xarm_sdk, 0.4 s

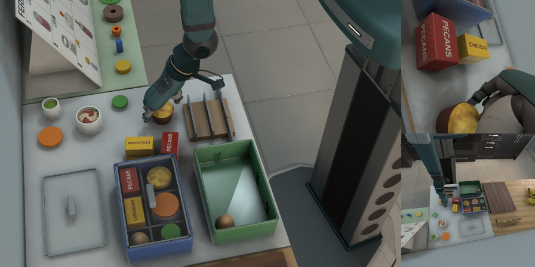R 470 -121 33, -9 -33 -94, 97 20 -17, 49, tips 15 3 124, 15 91 126, 6 43 74. Camera 725 746 1076, -24 -57 -78, -93 38 0
arm.set_servo_cartesian([470.2, -121.2, 33.3, -170.0, 17.4, 104.9])
arm.set_gripper_position(432)
arm.move_thumb(14.6, 3.3, 124.3)
arm.move_index(15.0, 90.7, 125.7)
arm.move_middle(6.2, 43.4, 73.8)

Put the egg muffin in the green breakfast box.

arm.set_servo_cartesian([470.1, -121.2, 33.3, -170.0, 17.4, 104.9])
arm.set_gripper_position(290)
arm.move_thumb(15.1, 13.8, 124.5)
arm.move_index(15.3, 79.5, 125.8)
arm.move_middle(6.3, 43.4, 72.8)
